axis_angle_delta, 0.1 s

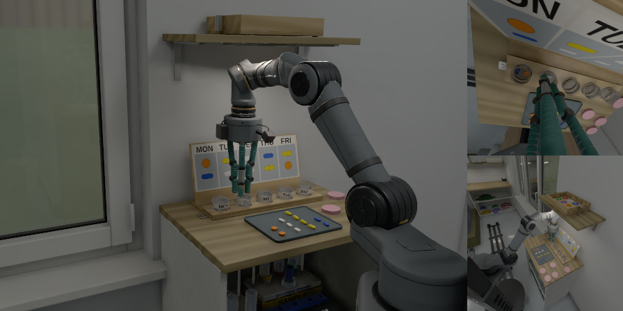R 471 -392 860, 0 0 -100, 24 -97 0, 23. Base. Camera 183 742 1253, 26 -93 -25, -96 -27 2

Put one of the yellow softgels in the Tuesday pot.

position: -0.1 -0.1 0.0
base: 0.0 0.0 0.0
